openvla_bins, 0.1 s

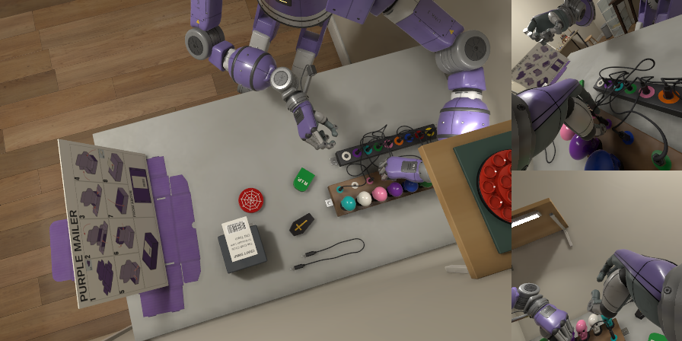R 217 -79 1009, 83 53 18, -31 70 -64, 10, tips 18 29 107, 18 65 108, 6 43 74, -10 41 66. L 406 10 1152, -6 30 95, 96 28 -3, 13, tips 15 -27 124, 17 -65 125, 6 -44 68, -10 -41 60. Base. Camera 1181, 1 -23 -97

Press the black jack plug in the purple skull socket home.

128 128 128 128 128 128 27 128 128 128 128 128 128 128 128 128 128 128 128 127 127 118 128 130 129 34 128 128 128 128 128 128 128 128 129 128 128 128 128 128 128
